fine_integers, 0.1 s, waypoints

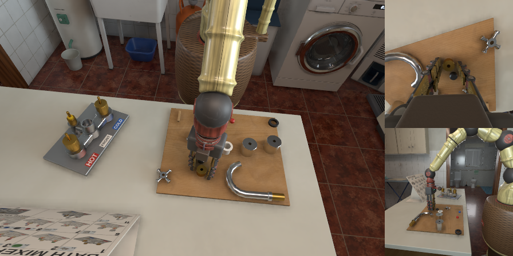R 615 -48 36, -1 0 -100, -27 -96 0, 43. Camera 952 -96 686, -60 1 -80, -5 100 5
61489,-4839,3644,31111,-4203,-128,4320

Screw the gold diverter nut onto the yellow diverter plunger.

61489,-4837,3644,31124,-4256,-69,1917
